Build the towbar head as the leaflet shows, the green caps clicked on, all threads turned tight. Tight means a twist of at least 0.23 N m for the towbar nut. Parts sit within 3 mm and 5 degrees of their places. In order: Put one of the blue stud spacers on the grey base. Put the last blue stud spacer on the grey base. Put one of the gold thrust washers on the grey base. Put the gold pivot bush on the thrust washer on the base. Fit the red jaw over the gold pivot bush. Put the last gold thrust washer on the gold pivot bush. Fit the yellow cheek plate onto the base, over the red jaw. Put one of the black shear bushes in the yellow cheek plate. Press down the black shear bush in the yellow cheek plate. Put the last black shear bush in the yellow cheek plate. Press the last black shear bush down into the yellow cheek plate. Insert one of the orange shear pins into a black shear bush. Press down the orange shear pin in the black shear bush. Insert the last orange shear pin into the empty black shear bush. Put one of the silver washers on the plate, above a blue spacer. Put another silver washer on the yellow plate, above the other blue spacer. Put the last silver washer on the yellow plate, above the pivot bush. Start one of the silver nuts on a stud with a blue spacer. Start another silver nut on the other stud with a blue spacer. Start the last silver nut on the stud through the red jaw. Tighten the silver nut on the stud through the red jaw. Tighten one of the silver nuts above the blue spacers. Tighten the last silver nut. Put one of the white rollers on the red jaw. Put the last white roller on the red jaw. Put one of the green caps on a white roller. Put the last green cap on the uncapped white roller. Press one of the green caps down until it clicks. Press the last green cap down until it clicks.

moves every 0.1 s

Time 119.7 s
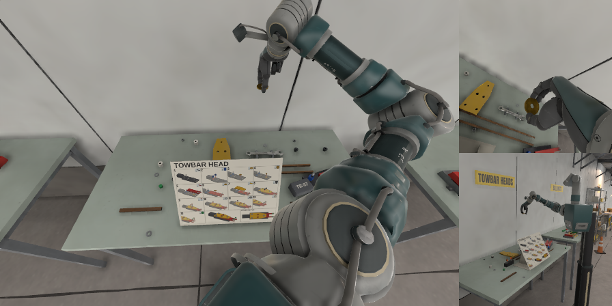C551 R535571385500600501504499600030t515522624i524569625m506567625r490543556l478542551e598557317 E455550

R544501463e528519459
R544505464500502499500e526518455
R543511464e524520451
R541517465499501500500e520520448
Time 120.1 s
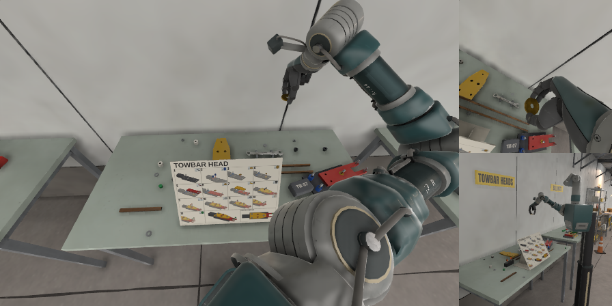C551 R554573370500600501506499600030t515522624i524569625m506567625r490543556l478542551e609565298 E455550

R539524467499501500500e516521445
R536529470e512521442
R533536473499502500500e507521444
R528542476e502521446
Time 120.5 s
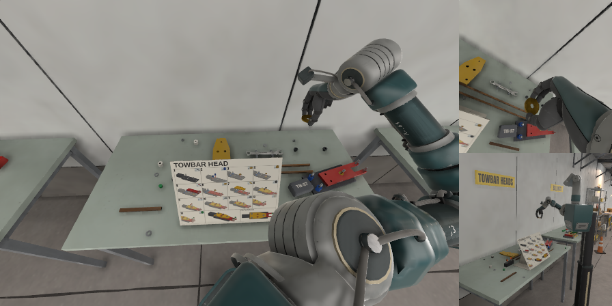C551 R570586358500600500507500600030t515522624i524569625m506567625r490543556l478542551e614574275 E455550

R523547480500501500500t502517496i498490497e498519449
R518547484500501499500e496517456
R512537489e495514471
R506525495500501500500e502489479
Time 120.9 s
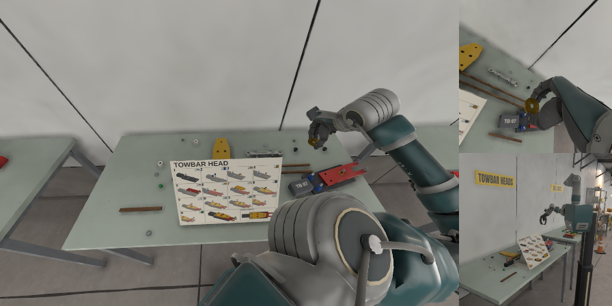C551 R578604352500600500509500600030t516522624i523569625m506567625r490543556l478542551e613581257 E455550

R503518498e510451483
R503517497e511433488
R503517496e506445494
R503521496e503463499
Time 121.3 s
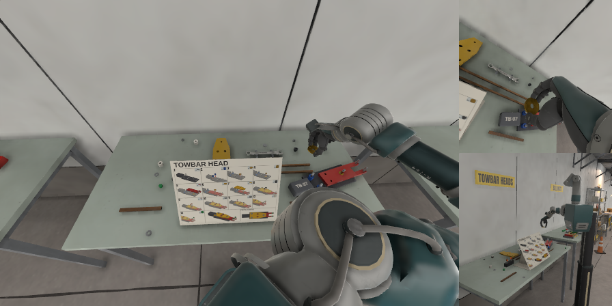C551 R580612350500600500510500600030t516522624i523569625m506567625r490543556l478542551e616560251 E455550

R504534496501501500500e501474503
R505548495501502500500e501484509
R504555495e501493518
R502554496500501500500e502507518
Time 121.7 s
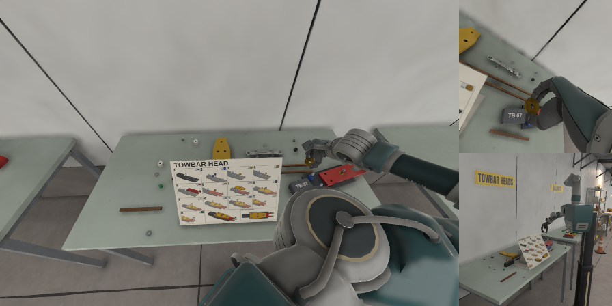C551 R583631349500600500512500599030t516522624i523569625m506567625r490543556l478542551e616552255 E455550

R500544498
R499532499500501499500
R499517499t500517496
hold
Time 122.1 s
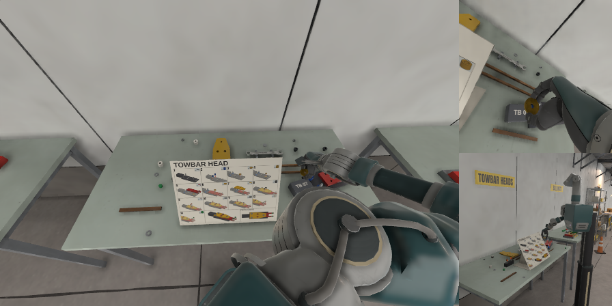C551 R583645348500600500513500599030t516522624i523569625m506567625r490543556l478542551e616559258 E455550

hold
hold
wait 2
R497500501
hold
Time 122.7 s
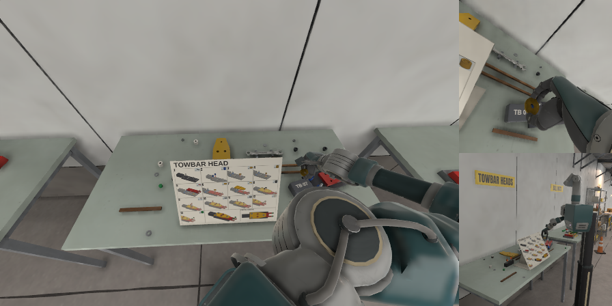C551 R583645348500600500513500599030t515522624i523568625m506567625r490543556l478542551e617559258 E455550

hold
hold
hold
B499495496
B498486489
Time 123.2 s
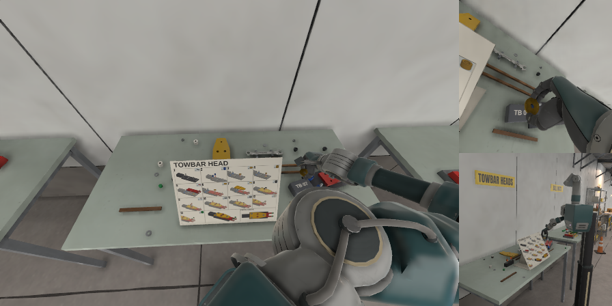C551 R583645348500600500513500599030t515522624i523568625m506567625r490543556l478542551e617559258 E455550

B496476480
R502501502500500501500 B495469474
B494463469
B493459465
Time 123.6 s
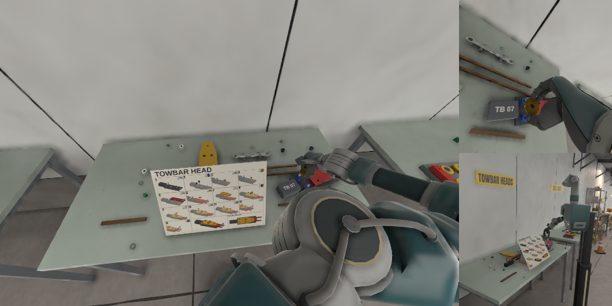C551 R584646349500600500513500599030t515522624i523568625m506567625r490543556l478542551e617559259 E455550

B492456463
B492457464
B493459466
B493464469
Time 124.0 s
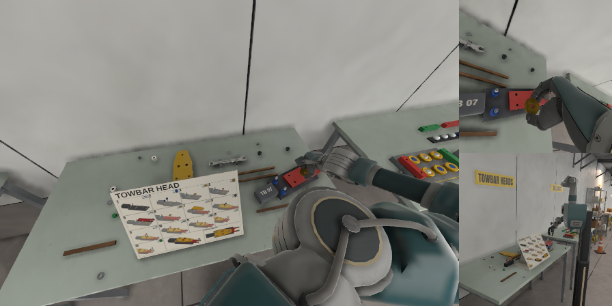C551 R583645348500600500513500599030t515522624i523568625m506567625r490543556l478542551e616559258 E455550

B494470474
R497499499 B496478481
B498486488
hold
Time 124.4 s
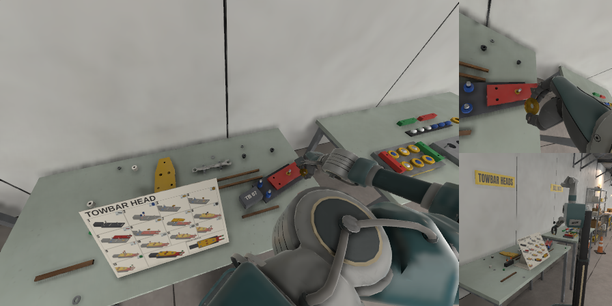C551 R582645348499600500513500599030t515522624i523568625m506567625r490543556l478542551e615559257 E455550

hold
hold
hold
hold
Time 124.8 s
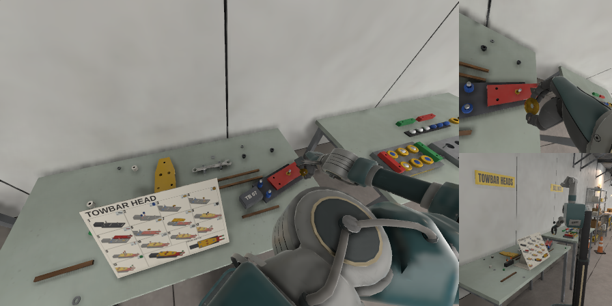C551 R583645348500600500513500599030t515522624i523568625m506567625r490543556l478542551e617559258 E455550

hold
hold
hold
R498501501
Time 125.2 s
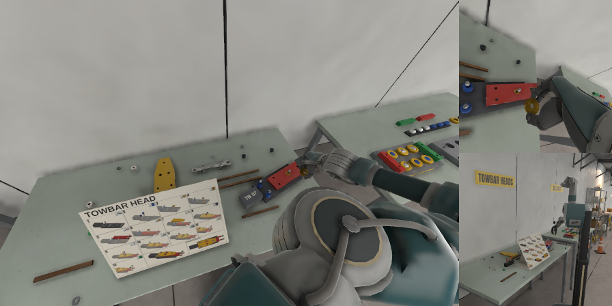C551 R583645348500600500513500599030t515522624i523568625m506567625r490543556l478542551e616559258 E455550

R497508510
R495517521
R493524530
R492529534e495524539
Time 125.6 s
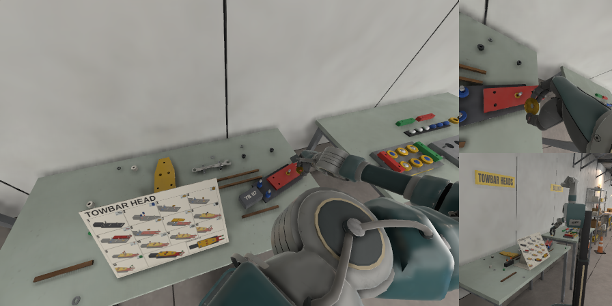C551 R582652356500600500513500599030t515522624i523568625m506567625r490543556l478542551e616565267 E455550

R492531534e492525540
R493530530500501500500e491522536
R495527520e492519525
R497523510e493516516
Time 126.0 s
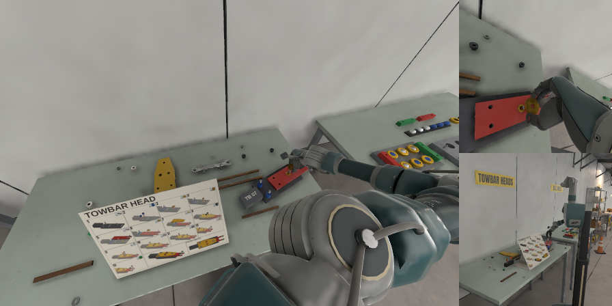C551 R579665368499600499513501599030t515522624i523568625m506567625r490543556l478542551e613574280 E455550

R498513502e496509508
R499504499e498504504
Re500500501
R500500499
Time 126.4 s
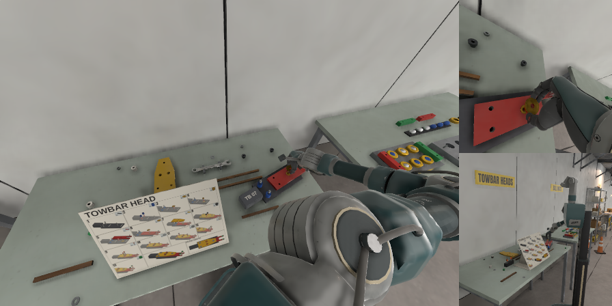C551 R579668369500600500513500599030t515522624i523568625m506567625r490543556l478542551e612576282 E455550

hold
hold
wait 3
R499499498
hold
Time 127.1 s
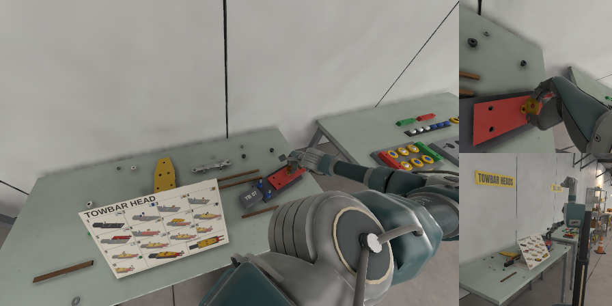C551 R579668369499600500513500599030t515522624i523568625m506567625r490543556l478542551e612576282 E455550

hold
hold
R499502499501500500500
R500505499
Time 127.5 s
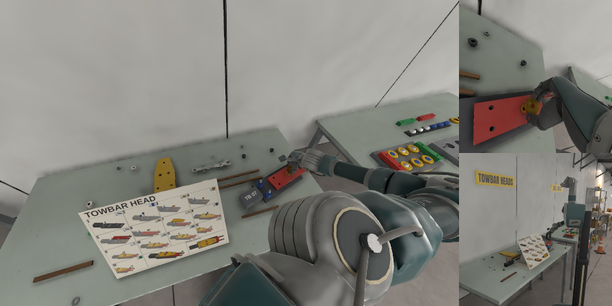C551 R579669369499600500513500599030t515522624i523568625m506567625r490543556l478542551e612577281 E455550

R500505499501500500500
R499504500
R499504500
R500504500
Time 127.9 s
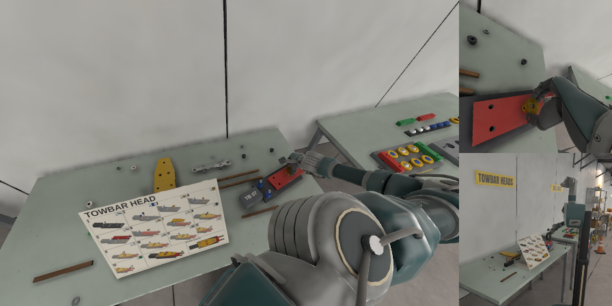C551 R580671369499600501513499599030t515522624i523568625m506567625r490543556l478542551e612578281 E455550

R500505500e496519490
R499509499e491537480
R498512498e489537482
R498512498e490526490
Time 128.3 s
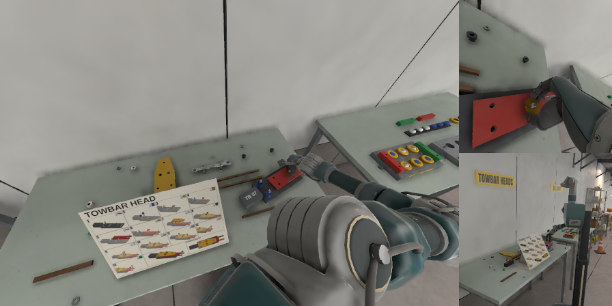C551 R580675369499600501513499599030t515522624i523568625m506567625r490543556l478542551e609590275 E455550

R498509499e493515496
R499507499e496508499
R499505499e498504501
Rt501513497i500495500m500497499e499502502
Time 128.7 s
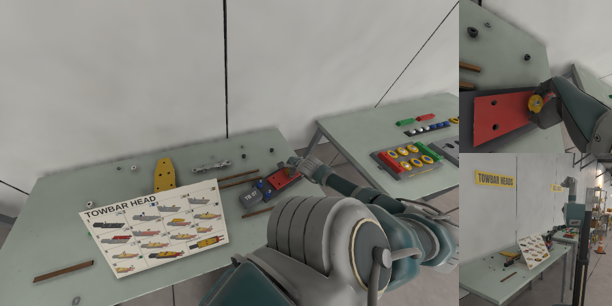C551 R580677369499600501513499599017t515529623i522562623m506560623r490543556l478542551e607594273 E455550

hold
Rt502513497m500498500
Rt502514497i499493499m500497500
Ri499492498
R499498501500500500500t502515496i499491498m500497500
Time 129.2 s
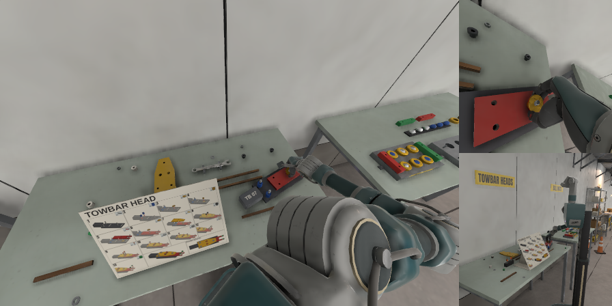C551 R580677369499600501514499599015t514529624i523562625m506557623r490543556l478542551e607595273 E455550

R499499501498500500500t503516496
R498498501495500499500e501495512
R498498501493500499500
R498499501493500499500e500495513
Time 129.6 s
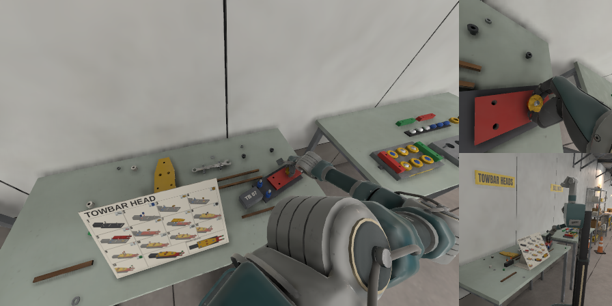C551 R580677369500600493514507599014t514529624i523561625m506556623r490543556l478542551e607593277 E455550

R499499500493500499500e499497511
R499499500493500499500
R499499500493500498500e498499512
R499500499493500498500e497502510
